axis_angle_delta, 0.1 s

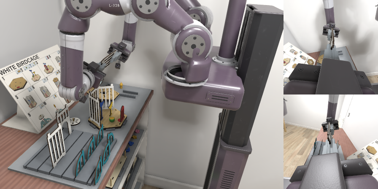R 400 -59 293, 0 100 0, 91 0 41, 3. L 400 46 293, 0 -100 0, -91 0 -41, 3. Base. Camera 29 847 625, 22 -86 -46, -96 -27 4

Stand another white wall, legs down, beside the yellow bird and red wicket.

right position: 0.0 0.0 0.0; rotation: 0.09 -0.71 -0.70 0.1; gripper: 0.0
left position: 0.0 0.0 0.0; rotation: -0.82 -0.57 0.07 0.2; gripper: 2.0
base: 0.0 0.0 0.0
